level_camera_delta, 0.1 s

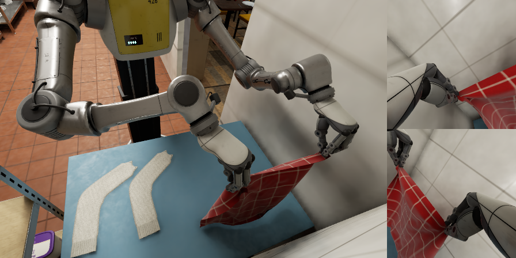R 141 402 201, 24 94 -23, 68 -33 -66, 0, tips 16 38 135, 25 53 135, 6 52 136, -11 51 132. L 426 402 305, 17 94 -29, -48 33 81, 0, tips 18 -46 135, 26 -55 136, 7 -50 135, -11 -52 132. Base. Camera 1642, 7 75 66, 100 -10 0

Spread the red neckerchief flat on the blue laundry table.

R501488498499499499500t502519493i497489496m500494497r500500500 L502487498499500499500t502483493i496512495m499504498 B500500500
